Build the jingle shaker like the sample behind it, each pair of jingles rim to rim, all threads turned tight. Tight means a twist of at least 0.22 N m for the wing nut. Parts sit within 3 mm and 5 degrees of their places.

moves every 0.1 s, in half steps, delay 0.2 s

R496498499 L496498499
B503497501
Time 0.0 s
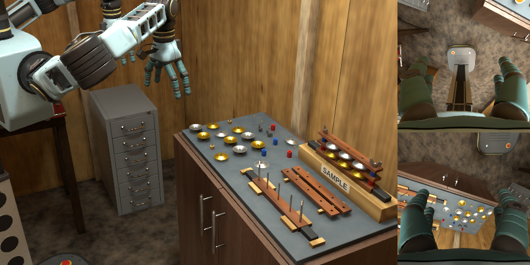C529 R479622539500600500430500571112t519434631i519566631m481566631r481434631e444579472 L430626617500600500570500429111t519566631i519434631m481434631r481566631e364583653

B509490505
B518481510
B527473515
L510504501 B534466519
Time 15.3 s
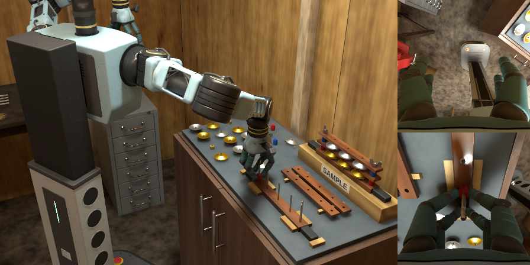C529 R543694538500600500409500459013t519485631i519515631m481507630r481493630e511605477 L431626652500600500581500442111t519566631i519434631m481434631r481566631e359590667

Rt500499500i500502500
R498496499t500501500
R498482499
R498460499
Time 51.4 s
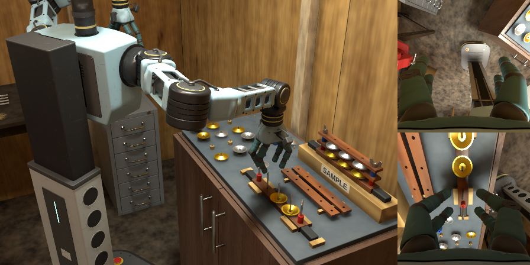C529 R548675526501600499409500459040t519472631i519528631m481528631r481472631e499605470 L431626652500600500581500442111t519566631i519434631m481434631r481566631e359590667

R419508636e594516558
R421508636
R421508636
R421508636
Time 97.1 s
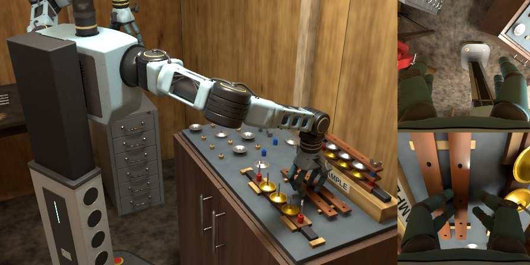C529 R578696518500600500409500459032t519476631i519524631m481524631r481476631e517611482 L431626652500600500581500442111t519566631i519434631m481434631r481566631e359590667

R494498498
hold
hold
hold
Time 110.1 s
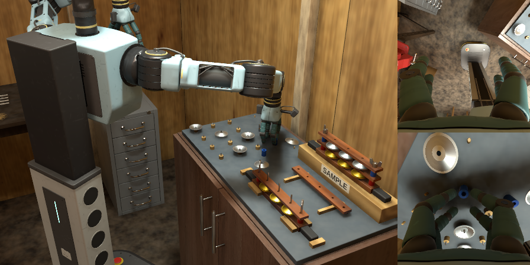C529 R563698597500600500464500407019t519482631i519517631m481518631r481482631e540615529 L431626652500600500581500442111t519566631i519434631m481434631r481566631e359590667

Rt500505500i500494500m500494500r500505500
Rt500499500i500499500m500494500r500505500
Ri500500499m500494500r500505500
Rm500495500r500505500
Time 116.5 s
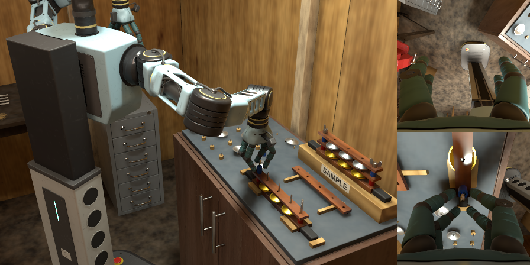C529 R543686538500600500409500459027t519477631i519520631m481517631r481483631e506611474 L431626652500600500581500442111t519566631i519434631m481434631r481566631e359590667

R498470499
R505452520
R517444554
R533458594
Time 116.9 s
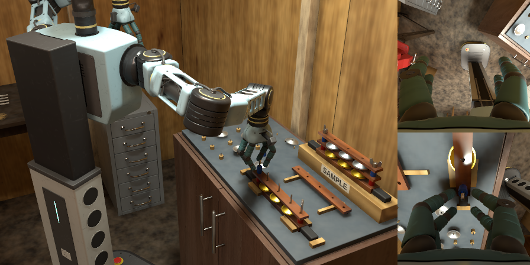C529 R543684538500600500409500459026t519479631i519521631m481521631r481479631e505611474 L431626652500600500581500442111t519566631i519434631m481434631r481566631e359590667

R545486621
R549516635
R548538632501500498500
R538550609
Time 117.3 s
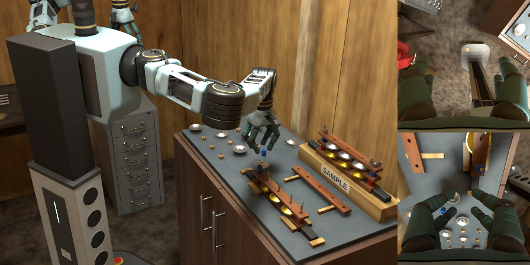C529 R548677551499600500409499459026t519479631i519521631m481521631r481479631e518610483 L431626652500600500581500442111t519566631i519434631m481434631r481566631e359590667

R522554568
R510542532
R502524509
hold
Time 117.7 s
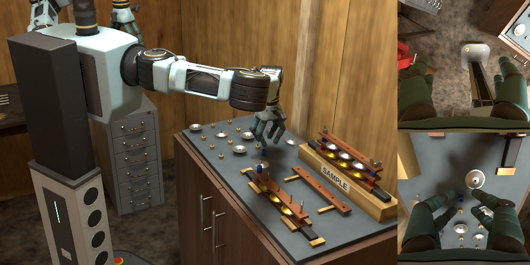C529 R556685571499600499409499459026t519479631i519521631m481521631r481479631e532610502 L432626653500600500581500442111t519566631i519434631m481434631r481566631e359590667

R498502499
hold
hold
hold
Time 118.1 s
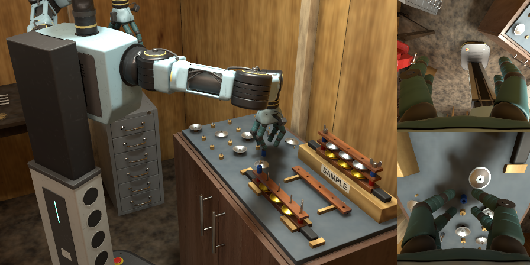C529 R557688573500600500409500459026t519479631i519521631m481521631r481479631e533611503 L431626652500600500581500442111t519566631i519434631m481434631r481566631e359590667

R499508498
R499520498
R498536499
R498546499
R498542499
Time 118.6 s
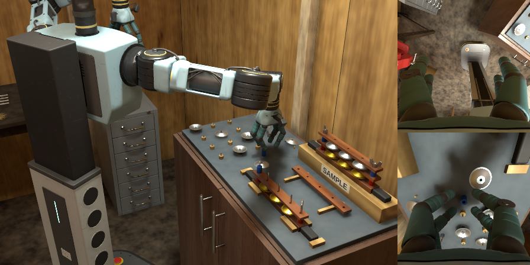C529 R557690573500600500409500459026t519479631i519521631m481521631r481479631e533611504 L431626652500600500581500442111t519566631i519434631m481434631r481566631e359590667

R496532499
hold
R497506497
hold
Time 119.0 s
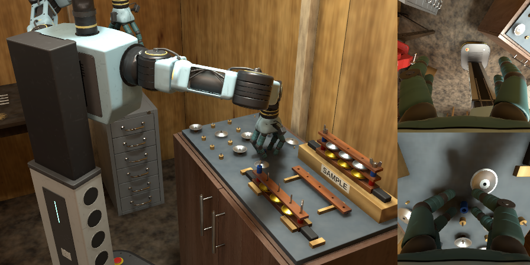C529 R557698573500600500409500459026t519479631i519521631m481521631r481479631e534612506 L431626652500600500581500442111t519566631i519434631m481434631r481566631e359590667

hold
hold
Rt500504500i500494500m500495500r500504500
hold
Rt500504500m500495500
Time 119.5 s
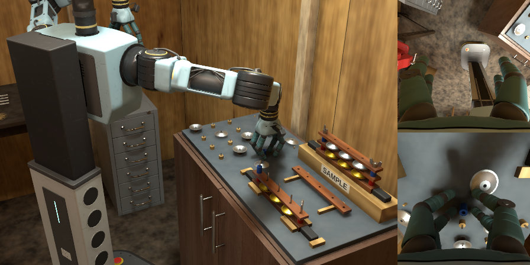C529 R557699573500600500409500459026t519479631i519521631m481521631r481479631e534612506 L431626652500600500581500442111t519566631i519434631m481434631r481566631e359590667

Rt500504501i500494500m500495500r500504501
Rt500504501i500494500m500495500r500504501
Rt500505500i500494500m500495500r500504500
Rt500506500i500494500m500497500
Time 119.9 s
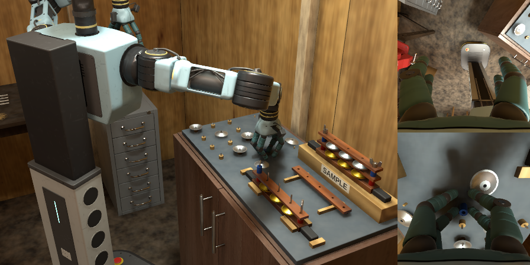C529 R557698573500600500409500459013t519484631i519514631m481515631r481484631e534612506 L431626652500600500581500442111t519566631i519434631m481434631r481566631e359590667

Rt500506500i500494500m500500499r500501500
Rt500506500i500495500
Rt500506499m500500499
R498490499t500503498i500495497m500493498r500507497
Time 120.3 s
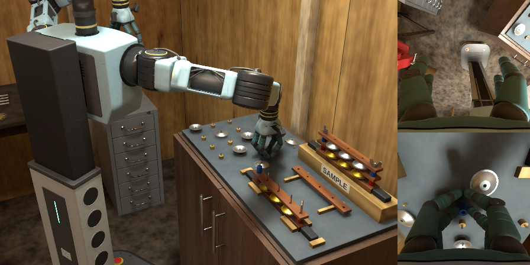C529 R557698573500600500409500459000t519491632i519507631m481514631r481484632e534612506 L431626652500600500581500442111t519566631i519434631m481434631r481566631e359590667

R498474499t500505496i500490494m500487496r500513495
R499448496t500501498i500495497m500493498r500506497
R499418489r500506498
R502404468
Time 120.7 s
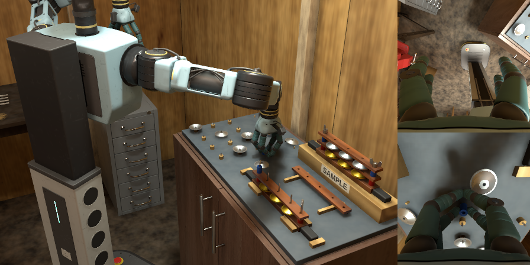C529 R557694572500600500409500459000t519493630i519505630m481513631r481486631e534612505 L431626652500600500581500442111t519566631i519434631m481434631r481566631e359590667

R507404434
R512424398r500506498e444502415 Le500500500
R515450372
R514474359i500497498
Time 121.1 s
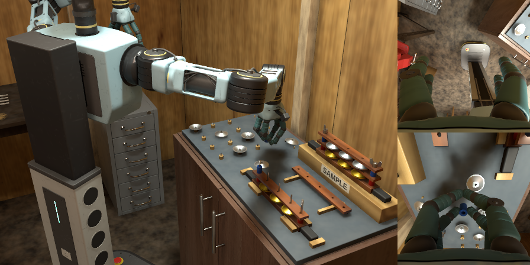C529 R558680565501600500409501459000t519492630i519505630m481513631r481485631e530610497 L431626653500600500581500442111t519566631i519434631m481434631r481566631e359590667

R515484355
R516488353
R518486354i500497499e418506441
R516488351e425506454
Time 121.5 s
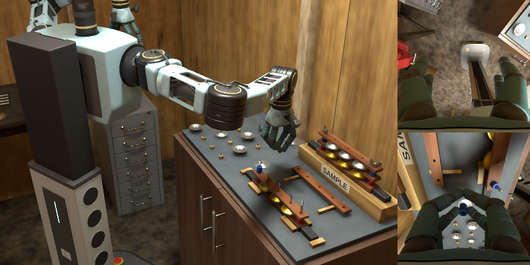C529 R561675541500600501409501459000t519492630i519505630m481513631r481485631e516611481 L431626652500600500581500442111t519566631i519434631m481434631r481566631e359590667

R516488351e430504461
R518488352e438500469
R518486352e452502479
R517486356e457498483
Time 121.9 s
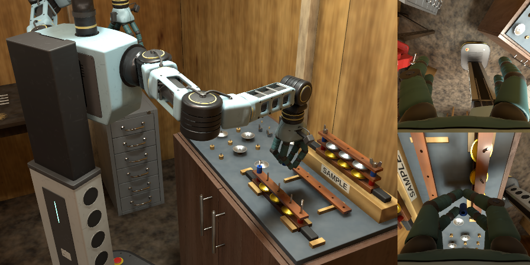C529 R564673515500600501409501459000t519492630i519505630m481513631r481485631e502612472 L431626652500600500581500442111t519566631i519434631m481434631r481566631e359590667

R514488359e468496488
R512496381e483498494
R508508415e490502497
R504516453
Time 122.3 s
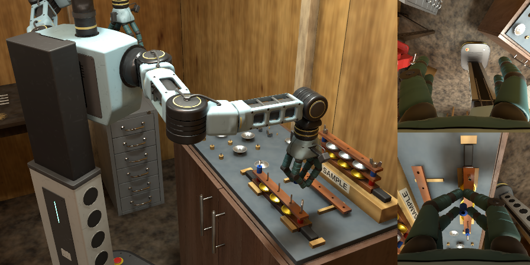C529 R568671487500600501409500459000t519492630i519505630m481513631r481485631e493612468 L431626652500600500581500442111t519566631i519434631m481434631r481566631e359590667

hold
R500504494
hold
hold
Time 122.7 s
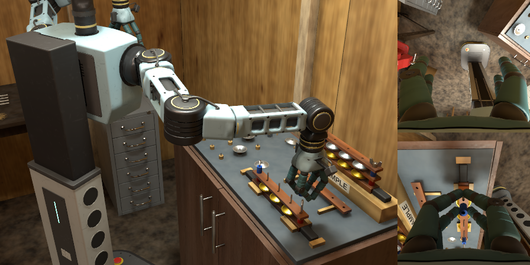C529 R569673481500600500409500459000t519492630i519505630m481513631r481485631e493613468 L432626652500600500581500442111t519566631i519434631m481434631r481566631e359590667

hold
R497500497
R499500496
R500502494
R500504494
R500506494
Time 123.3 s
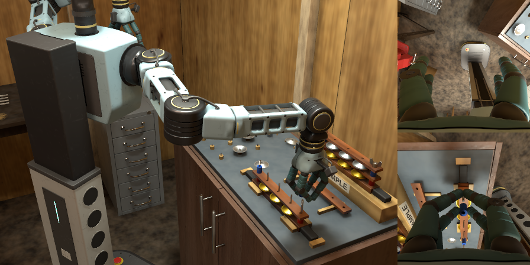C529 R569673481500600500409500459000t519492630i519505630m481513631r481485631e493613468 L432626652500600500581500442111t519566631i519434631m481434631r481566631e359590667

R500506494
R499508496
R499508498
R498508499
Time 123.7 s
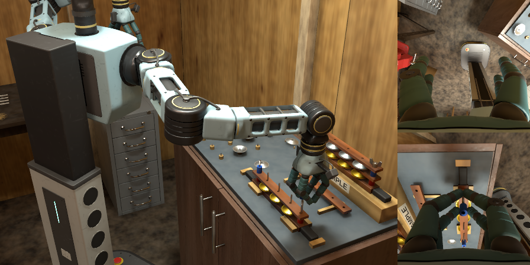C529 R569674480500600500409500459000t519492630i519505630m481513631r481485631e493613469 L432626652500600500581500442111t519566631i519434631m481434631r481566631e359590667

R498508499
R496506501
hold
hold
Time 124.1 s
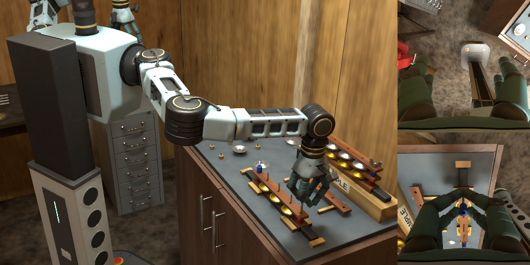C529 R569676479500600500409500459000t519492630i519505630m481513631r481485631e494613469 L431626652500600500581500442111t519566631i519434631m481434631r481566631e359590667

R498498499
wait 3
R498510499
R498524499
R498538499
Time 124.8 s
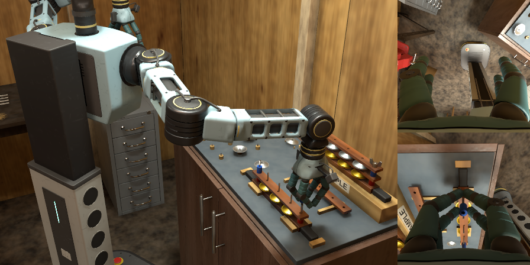C529 R569677479500600500409500459000t519492630i519505630m481513631r481485631e494613469 L432626652500600500581500442111t519566631i519434631m481434631r481566631e359590667

R496544499e501516502
R496536499
R496526499
hold
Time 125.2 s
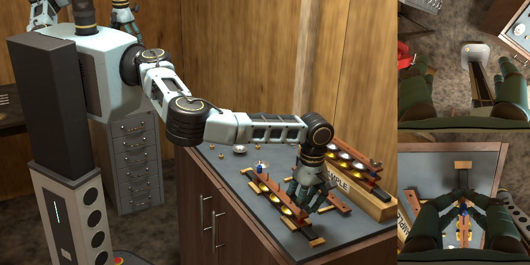C529 R569683479500600500409500459000t519492630i519505630m481513631r481485631e495614469 L431626652500600500581500442111t519566631i519434631m481434631r481566631e359590667

hold
hold
R498498499
hold
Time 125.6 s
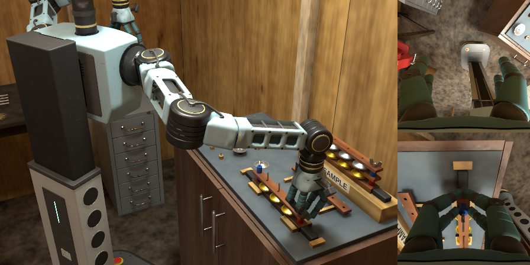C529 R569686479500600500409500459000t519492630i519505630m481513631r481485631e495616469 L431626652500600500581500442111t519566631i519434631m481434631r481566631e359590667

hold
Rt500497500i500503500m500499499r500501499
Rt500487501i500514501m500508500r500493500
Rt500481501i500521501m500514500r500487500
Rt500483501i500519501m500515500r500487500
Rm500510500r500492500
hold
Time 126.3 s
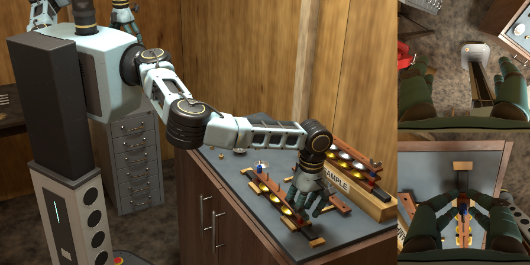C529 R569686479500600500409500459018t519481631i519516631m481518631r481480631e495616469 L432626652500600500581500442111t519566631i519434631m481434631r481566631e359590667

Rt500499500r500499500
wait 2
R498496501
R498482501
R495462503
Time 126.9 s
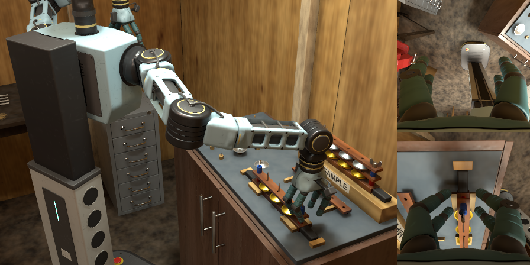C529 R569686479500600500409500459039t519472631i519528632m481528631r481472631e495616469 L432626652500600500581500442111t519566631i519434631m481434631r481566631e359590667

R490436516
R484420539e485486494
R471440577e489490495
R459472609e496498499
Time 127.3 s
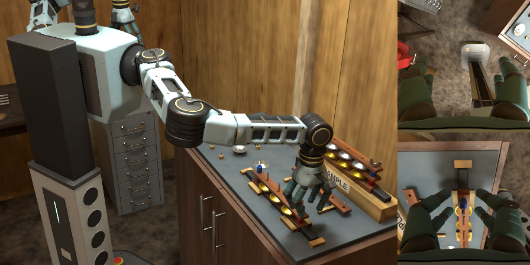C529 R569679481500600500409500459040t519472631i519528632m481528631r481472631e493613468 L432626652500600500581500442111t519566631i519434631m481434631r481566631e359590667

R452498628e504500501 Le502506501
R451504638e514498504
R449508640e527504509
R449508640e538504514
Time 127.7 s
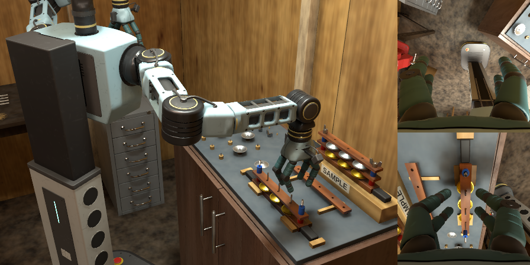C529 R563673497501600499409501459040t519472631i519528632m481528631r481472631e492613468 L431626652500600500581500442111t519566631i519434631m481434631r481566631e359590667

R447508639e550504521
R449508638
R449508640
R449508640
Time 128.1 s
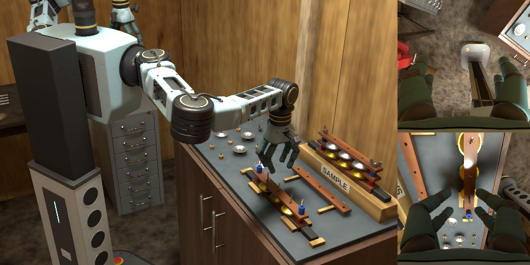C529 R555675522501600499409500459040t519472631i519528632m481528631r481472631e498613470 L431626652500600500581500442111t519566631i519434631m481434631r481566631e359590667

R447508639
R448508637e592498576
R447508639
R449510638
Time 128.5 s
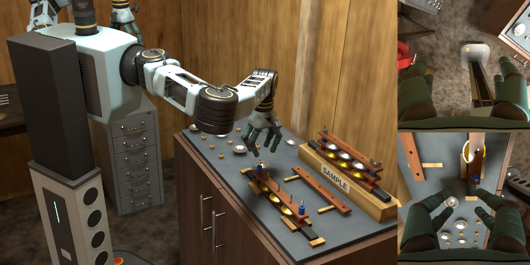C529 R545677549500600499409500459040t519472631i519528632m481528631r481472631e517611482 L431626652500600500581500442111t519566631i519434631m481434631r481566631e359590667

R452524628
R456542613
R470550577
R481546542
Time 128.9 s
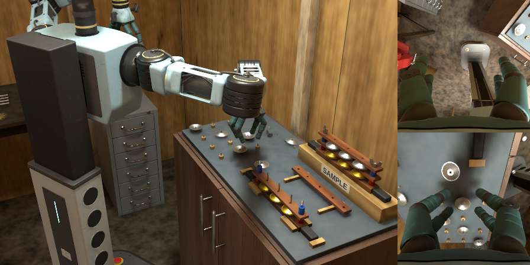C529 R538679570500600499409500459040t519472631i519528632m481528631r481472631e529610496 L431626652500600500581500442111t519566631i519434631m481434631r481566631e359590667

R492530514
R495514503
R498504499
hold
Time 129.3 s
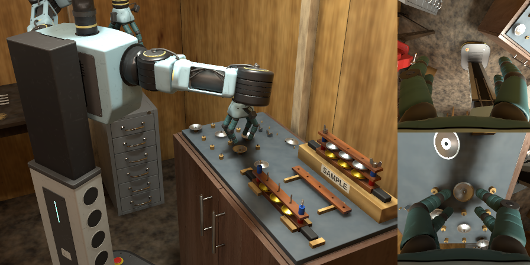C529 R534687581500600499409500459040t519472631i519528632m481528631r481472631e535611507 L431626653500600500581500442111t519566631i519434631m481434631r481566631e359590667

hold
hold
hold
R499518498
R499536498
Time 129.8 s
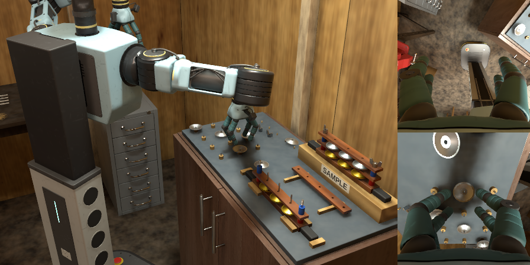C529 R534688581500600500409500459040t519472631i519528632m481528631r481472631e535611507 L431626653500600500581500442111t519566631i519434631m481434631r481566631e359590667

R498546499
R498542499
R498528499
hold
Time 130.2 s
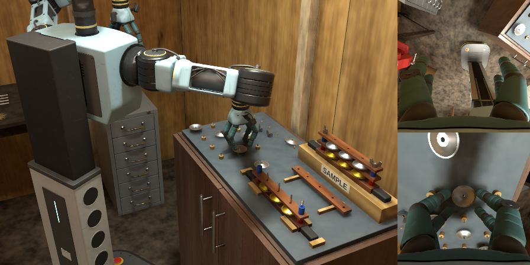C529 R534694581500600500409500459040t519472631i519528632m481528631r481472631e536612509 L431626652500600500581500442111t519566631i519434631m481434631r481566631e359590667

hold
hold
Rt500506500i500494500m500495500r500505500
hold
Rt500506500i500494500m500495500r500505500
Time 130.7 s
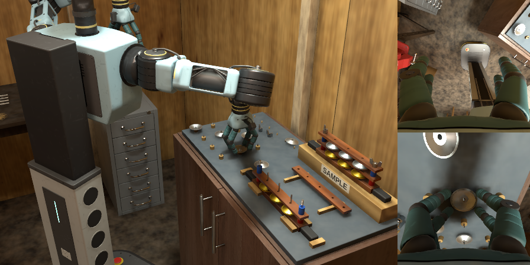C529 R534696581500600500409500459040t519472631i519528632m481528631r481472631e536612510 L431626652500600500581500442111t519566631i519434631m481434631r481566631e359590667

Rt500506500i500494500m500495500r500505500
Rt500506500i500498499m500495500r500505500
Rt500500499m500495500r500502500
Rt500503499i500495498m500497499r500503499
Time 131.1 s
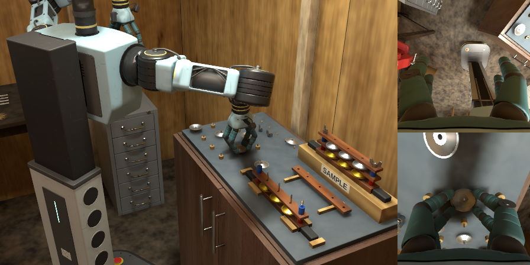C529 R534696581500600500409500459027t519478631i519522632m481523631r481477631e536612510 L431626652500600500581500442111t519566631i519434631m481434631r481566631e359590667

Rt500506498i500489498m500493498r500508498
R499498498t500509497i500486496m500489496r500512496
R499484498t500508497i500487496m500489496r500512496
R499462498t500509497i500487495m500489496r500512496
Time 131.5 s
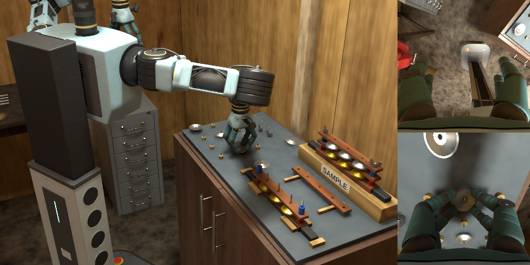C529 R534696581500600500409500459020t519482631i519518630m481519631r481481631e536612510 L431626652500600500581500442111t519566631i519434631m481434631r481566631e359590667

R500424492t500507498i500489496m500491497r500510497
R503398480t499505499i500491497m500493498r500508498
R514394448t499506498i500489496m500491497r500509497
R527412414t499507498i500488496m500490497r500511497
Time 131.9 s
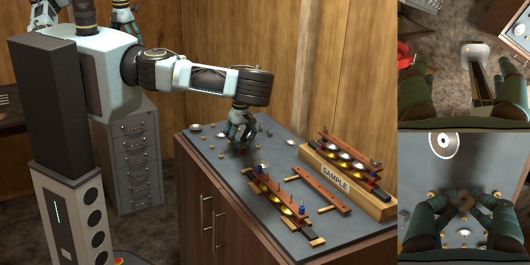C529 R534690580500600500409500459019t519483630i519518631m481519630r481482631e535611507 L431626653500600500581500442111t519566631i519434631m481434631r481566631e359590667

R537446384t500508497i500487495m500489496r500512496e426508394
R541474366e414518395
R543490360e406522403
R543496358e404516417
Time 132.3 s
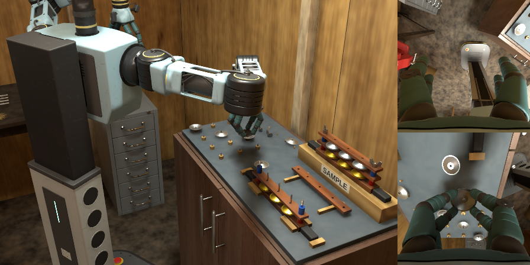C529 R540674565500600501409501459019t519483630i519518631m481519630r481482631e522611487 L431626652500600500581500442111t519566631i519434631m481434631r481566631e359590667

R545498359e405512430
R546498357e413508446
R544498356e419504456
R544498354e430500467
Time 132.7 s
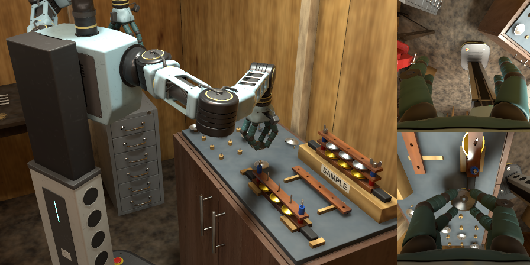C529 R547673543500600501409500459019t519483630i519518631m481519630r481482631e509613476 L431626652500600500581500442111t519566631i519434631m481434631r481566631e359590667

R544498354e442502477
R546498357e457500484
R541502366e470502490
R535510381
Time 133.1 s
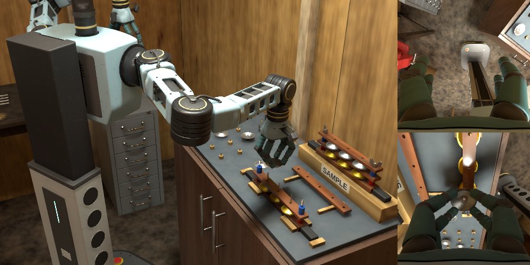C529 R556673515500600501409500459019t519483630i519518631m481519630r481482631e494614469 L431626652500600500581500442111t519566631i519434631m481434631r481566631e359590667

R524524417
R512532454
R503526480
hold
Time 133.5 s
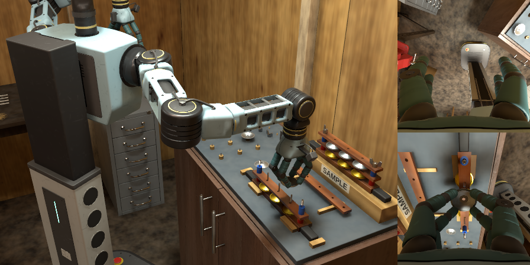C529 R562675497500600501409500459019t519483630i519518631m481519630r481482631e491614468 L431626652500600500581500442111t519566631i519434631m481434631r481566631e359590667

Rt499507498i500489496m500491497r500510496
Rt499505499i500491498m500493498r500508498
hold
Ri500491497
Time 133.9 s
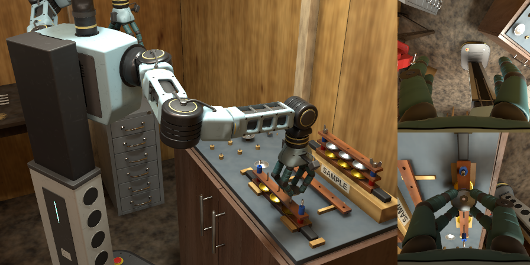C529 R562678495500600500409500459019t519483630i519518631m481519630r481482631e491614468 L431626652500600500581500442111t519566631i519434631m481434631r481566631e359590667

R498502499
R498506499
R498508499
R498510499
R498510499
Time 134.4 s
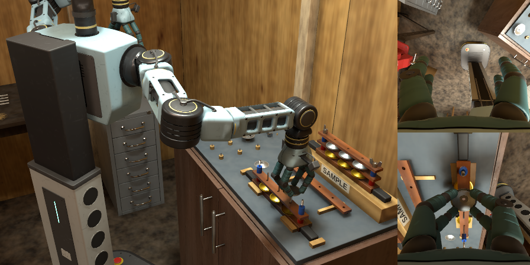C529 R562679495500600500409500459018t519483631i519518631m481519631r481482631e491614468 L431626652500600500581500442111t519566631i519434631m481434631r481566631e359590667

R498508499
R498506499
hold
hold
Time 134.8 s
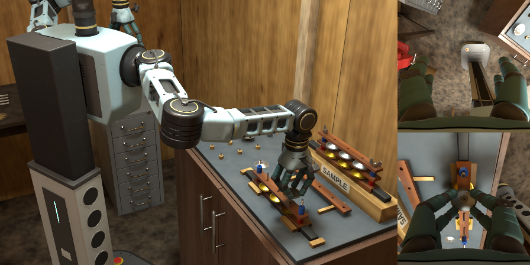C529 R563681495500600500409500459018t519483631i519518631m481519631r481482631e492615468 L431626652500600500581500442111t519566631i519434631m481434631r481566631e359590667

hold
R498512499
R498526499e503512503
R498530499
